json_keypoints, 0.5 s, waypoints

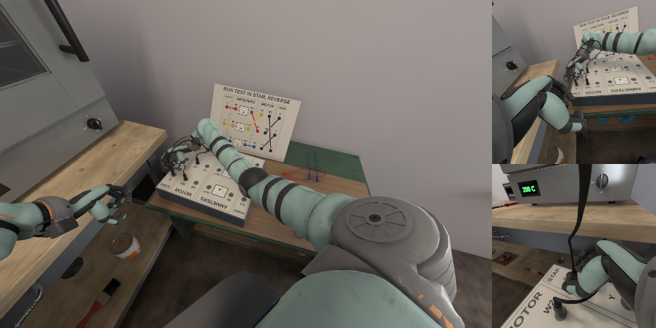R 592 -78 116, -50 56 -66, 76 65 -2, 7, tips 14 25 91, 15 54 91, 5 37 62. L 430 48 225, -20 -43 -88, -91 42 0, 11, tips 14 -22 90, 14 -57 92, 6 -36 62. Base. Head -36 41. Camera 143 -49 613, 50 -44 -75, -57 -81 9
{"right": {"points": [652.3, -145.0, 195.5, 582.1, -86.8, 116.2, 602.7, -69.0, 115.7], "thumb": [14.4, 25.4, 90.5], "index": [14.7, 53.6, 91.5], "middle": [5.3, 36.8, 62.0]}, "left": {"points": [454.6, 99.0, 330.4, 416.1, 54.4, 224.7, 444.5, 41.0, 224.6], "thumb": [14.1, -22.5, 90.3], "index": [14.3, -56.5, 91.5], "middle": [5.5, -36.5, 62.5]}, "base": [0.0, 0.0, 0.000], "head": [-0.620, 0.718]}

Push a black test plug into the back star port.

{"right": {"points": [652.8, -144.2, 193.4, 585.2, -83.8, 114.1, 600.6, -70.4, 113.7], "thumb": [14.4, 29.3, 90.5], "index": [14.9, 47.6, 91.7], "middle": [5.3, 36.9, 62.2]}, "left": {"points": [454.8, 98.8, 330.2, 416.3, 54.2, 224.5, 444.7, 40.9, 224.4], "thumb": [14.5, -22.1, 90.0], "index": [13.9, -56.4, 91.5], "middle": [5.5, -36.5, 62.6]}, "head": [-0.619, 0.718]}
